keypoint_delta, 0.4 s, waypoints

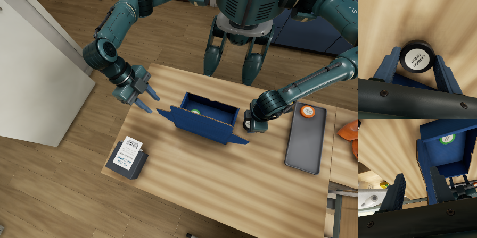R -144 499 224, 39 88 -26, 46 6 88, 40. L 220 689 199, 1 100 0, -12 0 -99, 52. Base. Camera 1583, -10 94 32, 99 11 0

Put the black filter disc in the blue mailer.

R500500500 L482421503501500505500500495 B500500500
